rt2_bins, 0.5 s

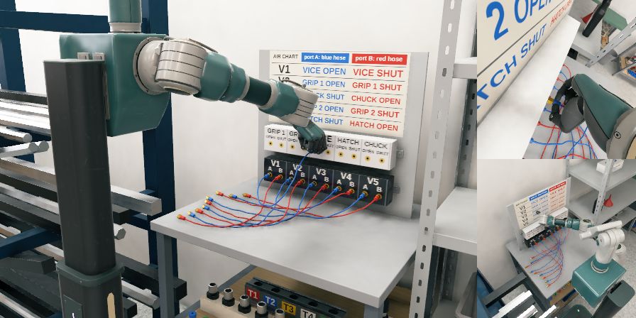R 689 -165 189, 23 13 -96, 0 -99 -13, 1, tips 18 35 106, 19 56 109, 7 45 63, -10 43 56, -22 42 51. Base. Camera -648 -842 562, 78 57 -26, 59 -80 0

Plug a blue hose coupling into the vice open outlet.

0 129 128 128 128 128 128 255 129 134 125 129 122 124 128 128 128 128 128 128 128 128 128 128 128 128
